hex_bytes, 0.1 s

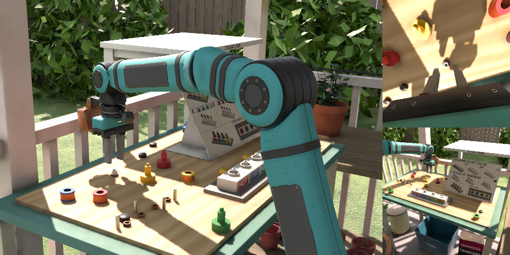R -204 451 1266, 0 100 0, -64 0 -77, 33. Base. Camera 517, 1 27 96, 100 -2 0

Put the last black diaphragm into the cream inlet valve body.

800800800800800800B2A800800800
